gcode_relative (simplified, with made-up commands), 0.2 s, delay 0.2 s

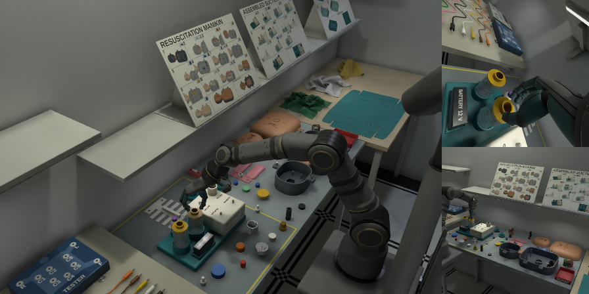R 565 157 153, 2 2 -100, 77 64 3, 29, tips 13 19 104, 20 60 105, 5 61 105. Base. Camera -68 885 1018, 49 -68 -55, -81 -58 0

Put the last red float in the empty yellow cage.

G91 G1 X-23.6 Y1.3 Z-2.7 A-0.3 B-0.2 C7.2 S29.3
